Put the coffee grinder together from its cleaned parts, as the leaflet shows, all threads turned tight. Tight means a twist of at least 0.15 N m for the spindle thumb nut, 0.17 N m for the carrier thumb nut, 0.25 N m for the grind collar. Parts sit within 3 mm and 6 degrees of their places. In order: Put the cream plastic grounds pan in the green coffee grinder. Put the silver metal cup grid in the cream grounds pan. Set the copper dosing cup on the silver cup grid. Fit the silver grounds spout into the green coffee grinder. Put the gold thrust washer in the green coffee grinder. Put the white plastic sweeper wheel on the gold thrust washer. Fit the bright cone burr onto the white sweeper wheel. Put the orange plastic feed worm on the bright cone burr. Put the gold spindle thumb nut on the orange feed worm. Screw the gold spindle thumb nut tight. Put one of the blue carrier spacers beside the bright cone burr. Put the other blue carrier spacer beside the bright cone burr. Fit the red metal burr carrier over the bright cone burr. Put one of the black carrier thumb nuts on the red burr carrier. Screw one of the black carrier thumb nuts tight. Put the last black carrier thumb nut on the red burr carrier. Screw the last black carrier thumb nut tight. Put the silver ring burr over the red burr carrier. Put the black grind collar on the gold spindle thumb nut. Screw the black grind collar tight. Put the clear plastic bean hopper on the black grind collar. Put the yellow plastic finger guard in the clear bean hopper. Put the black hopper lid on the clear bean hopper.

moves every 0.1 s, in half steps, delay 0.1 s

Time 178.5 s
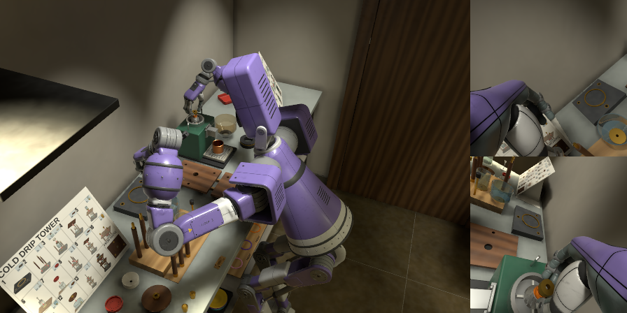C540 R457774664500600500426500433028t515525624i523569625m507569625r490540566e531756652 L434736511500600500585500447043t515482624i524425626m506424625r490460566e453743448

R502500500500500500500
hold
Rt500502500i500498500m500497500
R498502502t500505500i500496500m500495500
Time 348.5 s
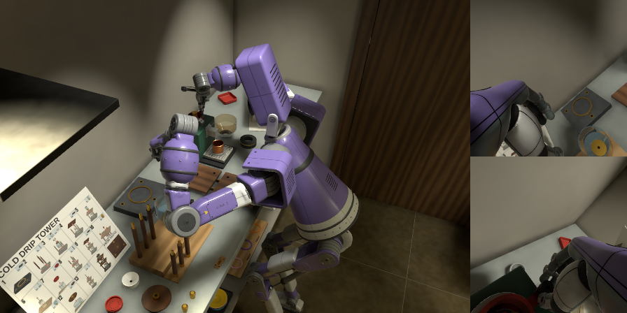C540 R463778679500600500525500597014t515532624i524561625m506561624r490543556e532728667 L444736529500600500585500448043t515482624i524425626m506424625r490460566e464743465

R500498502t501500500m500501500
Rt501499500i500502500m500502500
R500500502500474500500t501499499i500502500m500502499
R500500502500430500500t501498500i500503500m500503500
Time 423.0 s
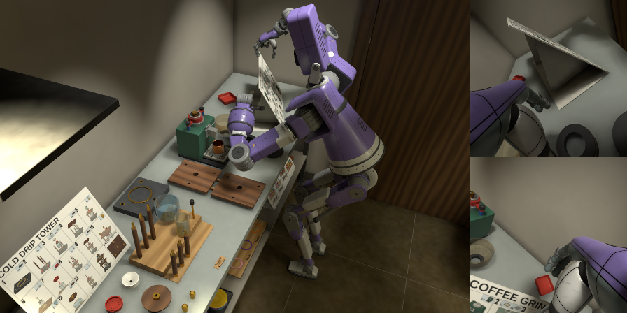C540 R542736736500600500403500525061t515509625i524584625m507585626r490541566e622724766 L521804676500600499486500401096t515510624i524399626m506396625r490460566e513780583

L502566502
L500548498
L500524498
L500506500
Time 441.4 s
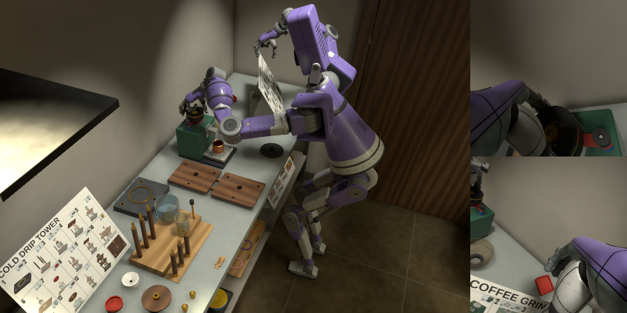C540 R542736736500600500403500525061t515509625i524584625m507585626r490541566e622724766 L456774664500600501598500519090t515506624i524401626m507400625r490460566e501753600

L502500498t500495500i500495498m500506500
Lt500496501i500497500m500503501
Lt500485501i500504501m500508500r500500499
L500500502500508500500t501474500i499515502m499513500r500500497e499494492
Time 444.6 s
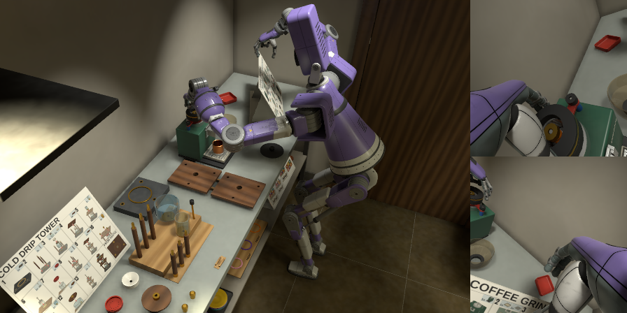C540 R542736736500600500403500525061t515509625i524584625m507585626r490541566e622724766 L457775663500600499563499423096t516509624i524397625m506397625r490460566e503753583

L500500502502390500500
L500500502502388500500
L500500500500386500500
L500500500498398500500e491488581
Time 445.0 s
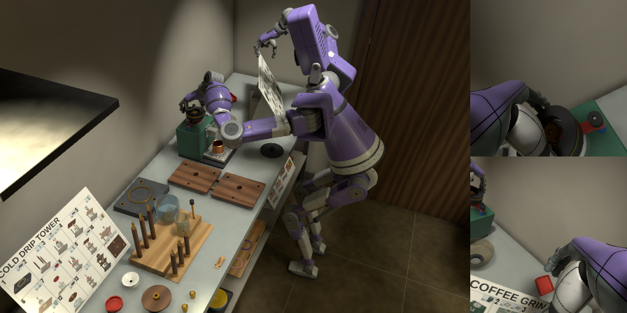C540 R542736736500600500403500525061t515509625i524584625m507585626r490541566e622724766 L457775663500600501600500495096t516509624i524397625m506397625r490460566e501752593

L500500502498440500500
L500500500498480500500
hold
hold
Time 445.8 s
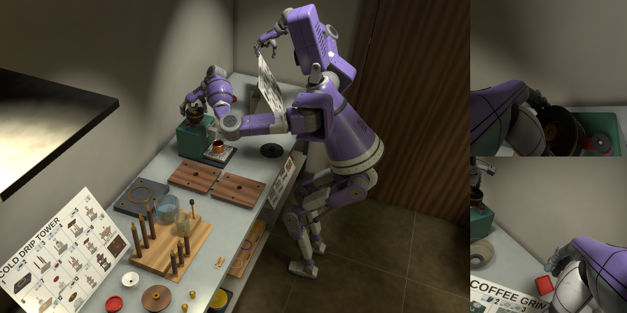C540 R542736736500600500403500525061t515509625i524584625m507585626r490541566e622724766 L457774663500600500598500521086t515504624i524403625m506403625r490460566e500751600

Li500502500m500502500
L500500500500508500500t500486501i500507501m500508500r500500498
L500500500500548500500t500498500i500501500m500502500r500500501
L500502498500588498500t500493500i500503500m500504500r500500499
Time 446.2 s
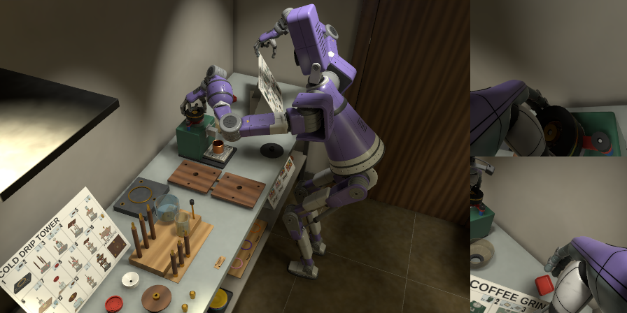C540 R542736736500600500403500525061t515509625i524584625m507585626r490541566e622724766 L457774664500600500600500506077t515499625i523406626m506407625r490460565e501752596

L500502498500606498500i500503500r500499498
L500500498500612500500t499492500i500505500m500504500r500500497e511502435
L500502500502610500500t499491500i500506500m500506500r500500497
L500500500502612500500t499493500i500505500m500505500r500500497
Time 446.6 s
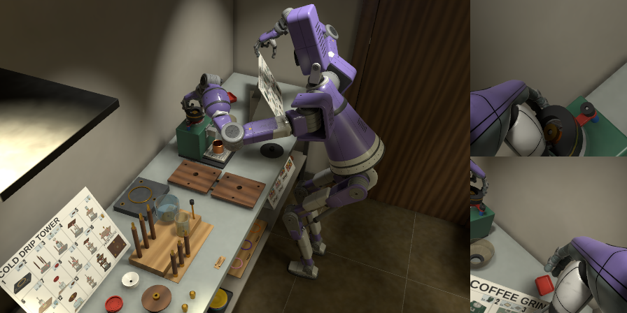C540 R542736736500600500403500525061t515509625i524584625m507585626r490541566e622724766 L457775663500600499573499431076t516498624i523407625m506407625r490460563e503753583

L500500498502612498500t499495500m500504500
L498500498502612498500t499496501i500503501r500499498
L498500500502612500500t499498501i500503501m500503501
L500500500500608500500m500502500r500500501
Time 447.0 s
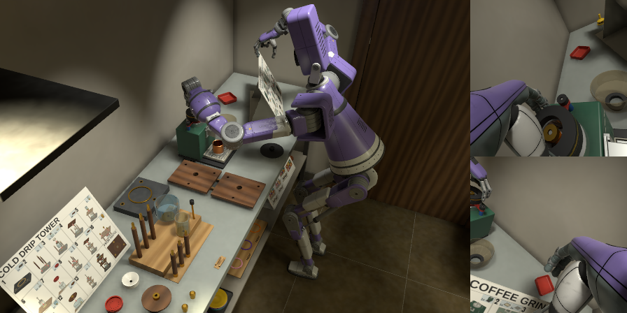C540 R542736736500600500403500525061t515509625i524584625m507585626r490541566e622724766 L457775663500600500489500401077t516499625i524406625m506407625r490459560e501752591

L500500500500588500500t498498500i500502500
L500502500500570500500t499496500i500504500m500503500r500500502
L498502500500560500500t499491500i500506500m500505500r500499500
L500500500498550500500t499492500i500504500m500504500r500500499
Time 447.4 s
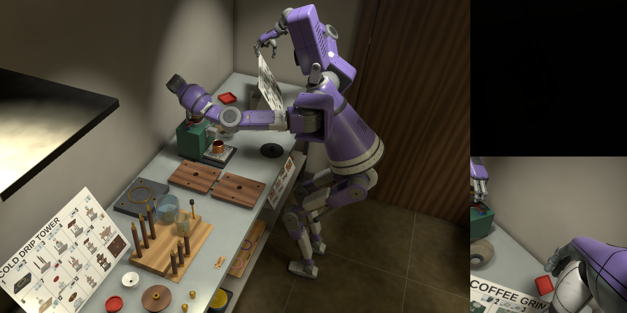C540 R542736736500600500403500525061t515509625i524584625m507585626r490541566e622724766 L457775663500600500440500420076t515498625i524407625m506407625r490459561e500743609

L500500500498530500500t500498500i500501500m500501500r500500499
L500500500t500501500i500499500m500499500r500501500
Lt500502500i500498500m500498500
L500500500500492500500t500503500i500497500m500497500
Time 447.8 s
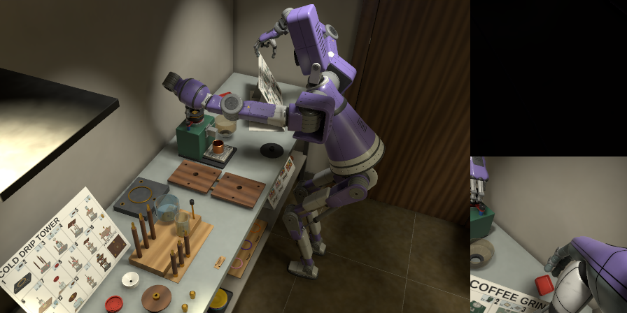C540 R542736736500600500403500525061t515509625i524584625m507585626r490541566e622724766 L457775663500600500434500425079t515500624i524406625m506406625r490459561e501738617

L500500500500472500500t500503500i500497500m500497500
L500502500500452500500t500506500i500494500m500493500r500500501e491544416
L500500498502442500500t500506500i500497501m500493500r500500503
L500500500502434500500t500505500i500497501r500500504
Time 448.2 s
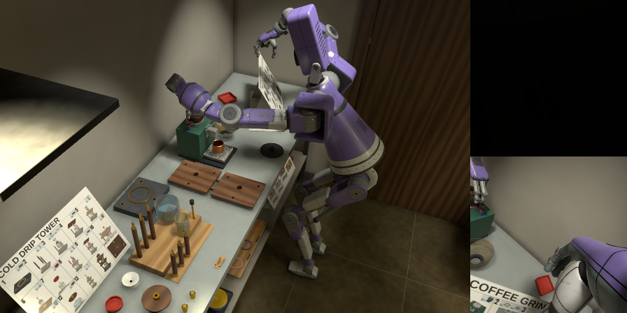C540 R542736736500600500403500525061t515509625i524584625m507585626r490541566e622724766 L456775663500600499460499408091t515506624i524399625m506400625r490460562e500746602

L500500502500414500500i500498500
L500500500500396500500t500501500r500500502
L502500498502390500500
L502500500504388500500
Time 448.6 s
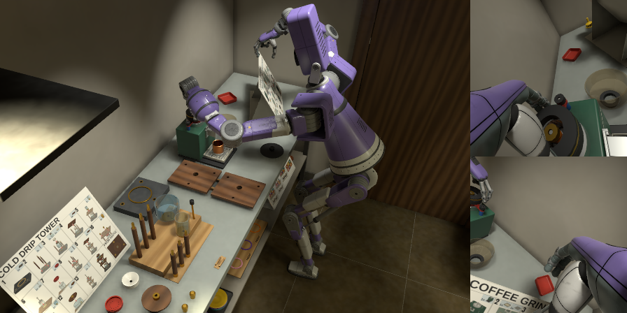C540 R542736736500600500403500525061t515509625i524584625m507585626r490541566e622724766 L457775663500600499540499408096t515509624i524398625m506398625r490460565e502752585

L500500502502388502500e504494476
L500500502502388500500
L500498500502390500500
L500498502500390500500
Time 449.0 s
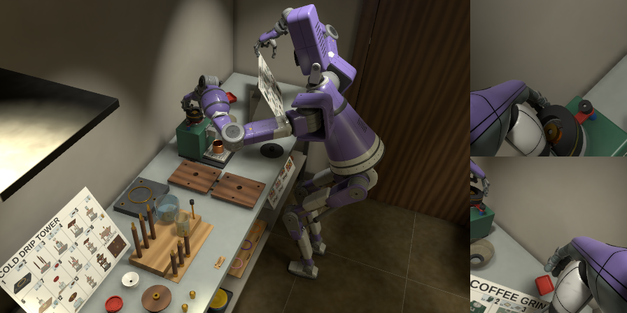C540 R542736736500600500403500525061t515509625i524584625m507585626r490541566e622724766 L457775663500600500591500458096t515509624i524397625m506398625r490460566e502751585

L500498502498388500500
L500500502498406500500t500495500i500505500m500505500e492488577
L500500500498448500500
L502500500t500495500i500505500m500505500
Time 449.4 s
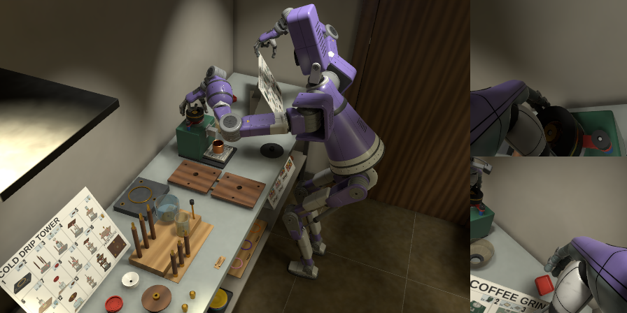C540 R542736736500600500403500525061t515509625i524584625m507585626r490541566e622724766 L456774663500600500598500521087t515504624i524402625m506402625r490460566e500750599

Lt500496500i500504500m500505500
Li500502500m500502500
L500500500500502500500t500486501i499507501m500507500r500500499
L500500500500520500500t500499500i500501500m500501500r500500501
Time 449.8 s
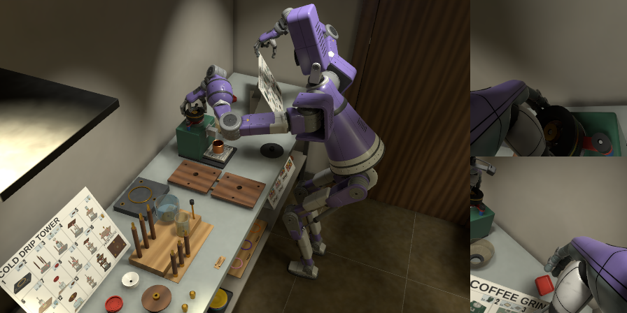C540 R542736736500600500403500525061t515509625i524584625m507585626r490541566e622724766 L457775663500600500598500521079t515499625i524406626m506405625r490460565e500750599

L500502500500560500500t500489501i500505501m500506500r500500499
L500502498500594498500t500483500i500508500m500509499r500500497
L500500498500608498500m500509500r500500497
L500502498500610500500t499485500r500500497e511502439
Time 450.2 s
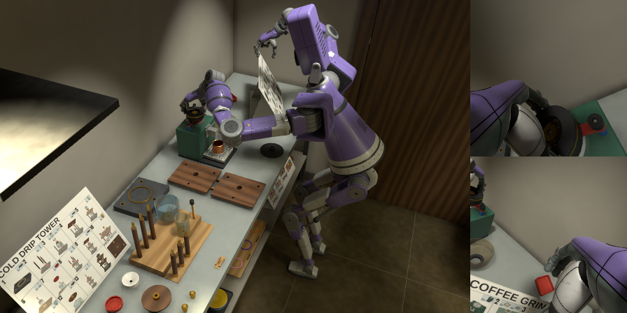C540 R542736736500600500403500525061t515509625i524584625m507585626r490541566e622724766 L457775663500600499587499451075t516497625i524407625m506407625r490460563e502751587

L500502498502612500500t499489500i500506500m500506500r500500497
L498502498502610498500t499493500i500504500m500505500
L498502498502610498500t499496500i500503500m500503500r500500497
L498500498502610500500t499497500i500502500r500499497
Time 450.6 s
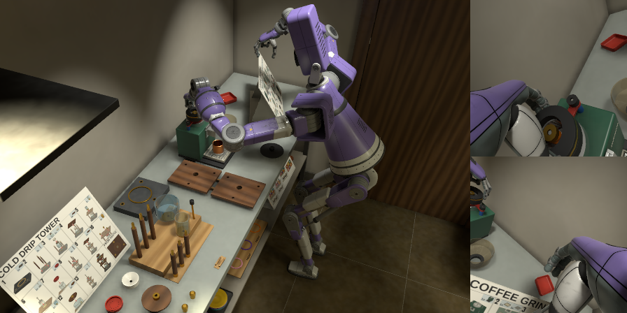C540 R542736736500600500403500525061t515509625i524584625m507585626r490541566e622724766 L457775663500600499534499406076t516498625i524407625m506407625r490460560e502752584

L498500498500612500500t498498500i500501500m500502500r500499499
L498500500500606500500t498499500m500502500r500499501
L500500500500584498500t498500500i500501501m500501500r500500503
L500500500500566498500
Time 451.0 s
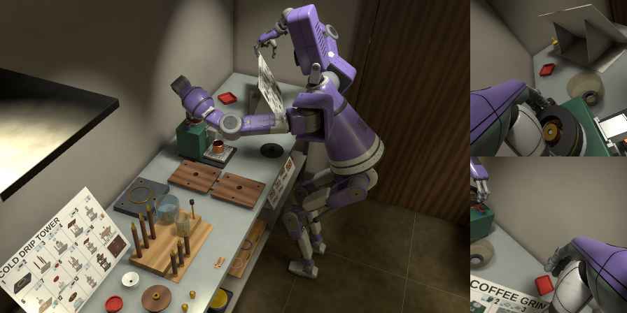C540 R542736736500600500403500525061t515509625i524584625m507585626r490541566e622724766 L456775663500600500456500410078t516499625i524406625m506406625r490459560e500747601

L500502500500560500500r500501503
L500500500500548500500t499500500i500501500m500501500r500500501
L502500502498522500500t501500500r500500499
Lt501501500i500499499m500499500
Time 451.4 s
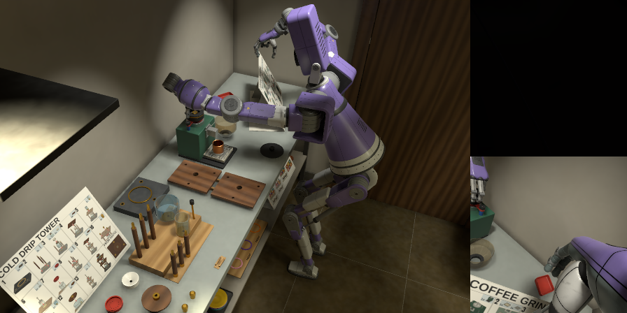C540 R542736736500600500403500525061t515509625i524584625m507585626r490541566e622724766 L457775664500600500434500425078t515500624i524407626m506406625r490459562e501738616

Lt500501500i500497500m500498500
L498500500500488500500t500502500i500496500m500497500
L498500500500464500500t500503500i500496500m500496500
L500500498500448500500t500507500i500496500m500492500r500500502e493544410
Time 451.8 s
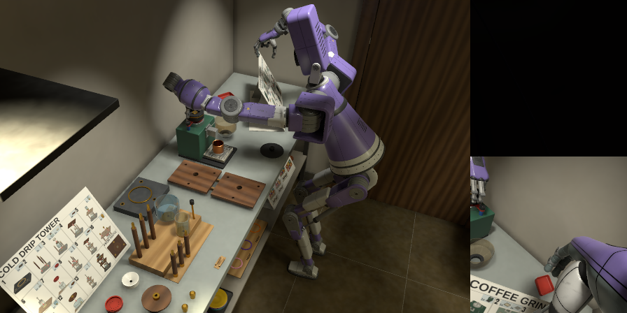C540 R542736736500600500403500525061t515509625i524584625m507585626r490541566e622724766 L456775664500600499443499418084t515502624i524403625m506404625r490459560e500742610

L502500498500442500500i500496500m500494500r500501503
L502500500502426500500i500496500r500501504
L500500500502408500500t500501500r500501503
L500500500502394500500r500500503
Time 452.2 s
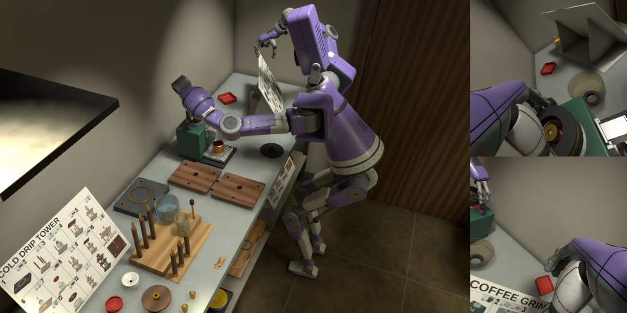C540 R542736736500600500403500525061t515509625i524584625m507585626r490541566e622724766 L456775663500600498506498400096t515508624i524397625m506398625r490460565e501750591

L500500500502392500500e514508433
L500500500502390500500
L500500500502388500500
L500500502502388500500
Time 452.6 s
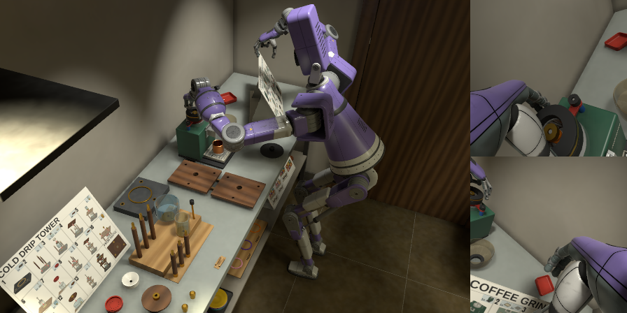C540 R542736736500600500403500525061t515509625i524584625m507585626r490541566e622724766 L457775663500600499571499430096t515508624i524397625m506398625r490460566e503751582

L500498502500390500500
L500498502500390500500e487486563
L500500502498388500500
L500498500498416502500
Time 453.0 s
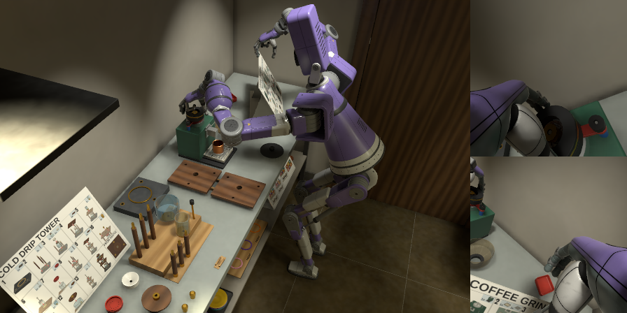C540 R542736736500600500403500525061t515509625i524584625m507585626r490541566e622724766 L457775664500600501599500513096t515508624i524397625m506398625r490460566e500749594

L502500500498462500500
hold
L500500498
L500500500498500500500i500501500m500501500
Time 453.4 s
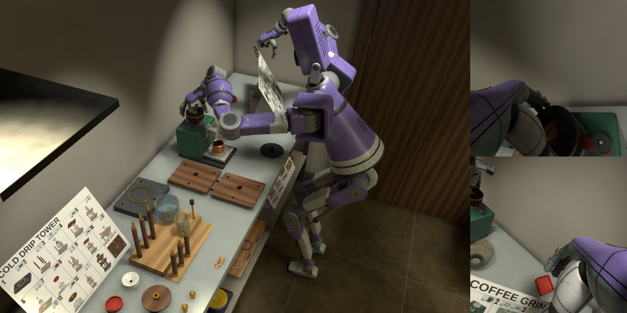C540 R542736736500600500403500525061t515509625i524584625m507585626r490541566e622724766 L457775663500600500598500521096t515508624i524397625m506398625r490460566e500749598

Lt500495500i500505500m500505500
Li500505500
Li500505500m500505500
Lt500496500i500505500m500505500
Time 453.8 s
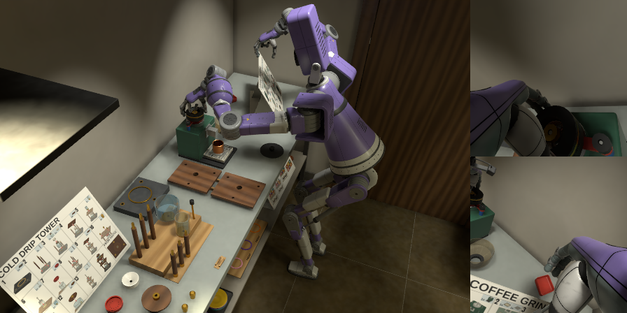C540 R542736736500600500403500525061t515509625i524584625m507585626r490541566e622724766 L457775663500600500598500521085t515503624i524403625m506403625r490460566e500749599

L500500502500502500500t500496500i500502500m500503500
Lt500483501i499508501m500508500r500500498
L500500500500530500500t500497500i500502500m500502500r500500499
L500502500500574498500t500491501i500505500m500506500r500500498
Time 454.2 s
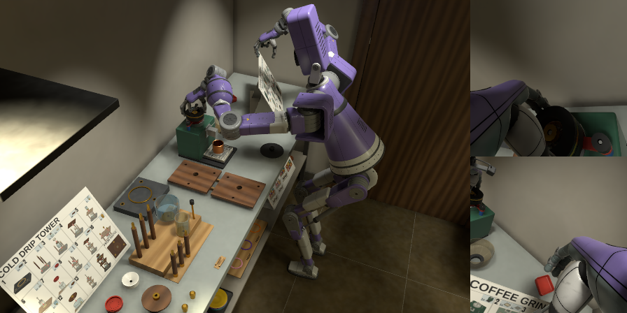C540 R542736736500600500403500525061t515509625i524584625m507585626r490541566e622724766 L457775664500600499599500512077t515499625i523407626m506406625r490460565e500749597

L500502498500602498500t500485501i500507501m500509500r500500497e509504421
L500502498502610500500t500486501i500506501m500507500
L500502498502612498500t499489500r500500497
L500502498500612498500i500505500m500507500r500500497
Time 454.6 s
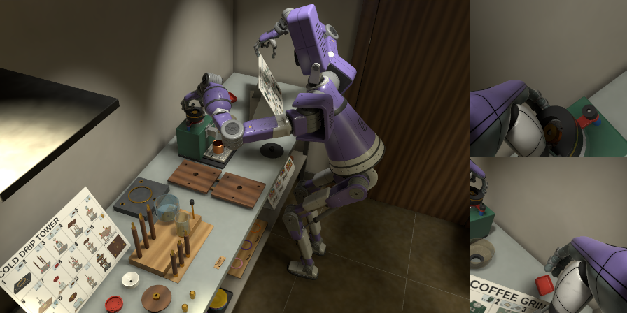C540 R542736736500600500403500525061t515509625i524584625m507585626r490541566e622724766 L457775663500600499572499430076t516498625i524408626m506406625r490460561e502750583

L498502498502612500500t499486500i500507500m500509500
L498502498502612498500r500499497
L498502498500610498500t498489500i500505500m500506499r500499497
L498502500500614500500t498493500i500503500m500505500
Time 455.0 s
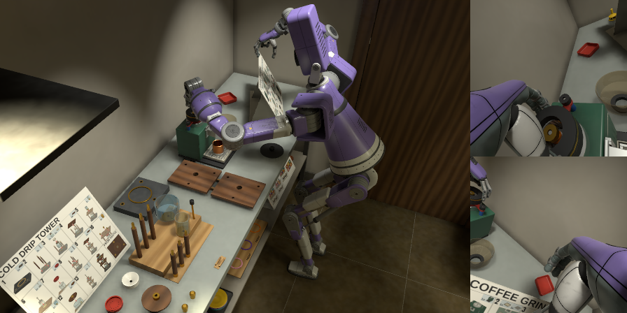C540 R542736736500600500403500525061t515509625i524584625m507585626r490541566e622724766 L457775663500600499507499400076t517498625i524408625m506407625r490459558e501750588

L498502500500596500500t497495500i500502500m500504500r500499499
L498500500500574498500t497497500m500503500
L500500500498560498500t497498500i499502500r500500502
L500502500498556500500t497499500i499501500m500502500r500500503
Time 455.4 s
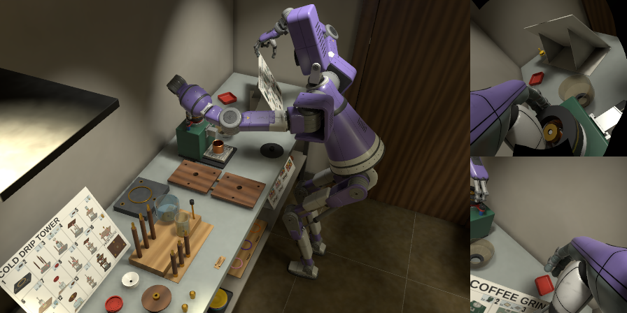C540 R542736736500600500403500525061t515509625i524584625m507585626r490541566e622724766 L456775663500600500449500414077t516499624i524407625m507406625r490458558e500744607

L500500500500542500500t499499500i500501500m500501500r500500501
Lt501500500i501500500m500500501r500500498
Lt501500500i501499500m500499500
Lt501501500i500498500m500498500
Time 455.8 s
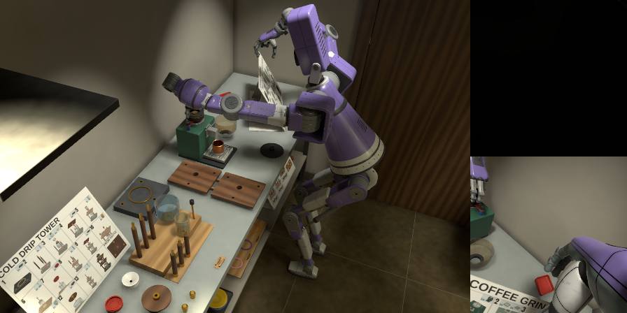C540 R542736736500600500403500525061t515509625i524584625m507585626r490541566e622724766 L456775663500600500434500425079t516500624i524406625m507405626r490458557e501738617

L500502500498484500500t500502500i500497500m500497499
L500502502498460500500t500504500i500496500m500496500
L500500500500446500500t500508500i500494501m500493500r500501504e493542410
L502498498502438500500t499507500i499496501m500495500r500501505
